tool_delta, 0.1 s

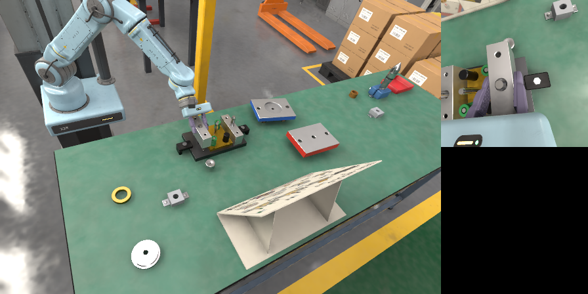R -4 663 665, 35 64 -68, -89 0 -46, 36. Camera 765, 10 74 66, 99 -13 0

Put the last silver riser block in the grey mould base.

R484501512500500500488
